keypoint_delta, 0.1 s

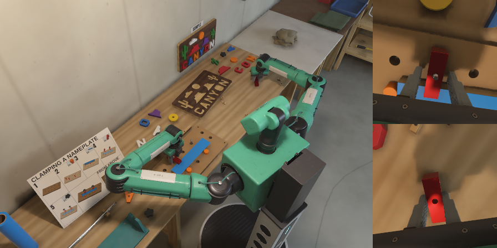R 480 1370 1619, -2 97 26, 100 1 5, 25. L -69 1342 944, -1 100 1, 62 0 78, 44. Base. Camera 1397, 0 75 66, 100 0 0

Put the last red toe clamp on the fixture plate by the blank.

R500486496525501501475500499 L499487499 B500500500
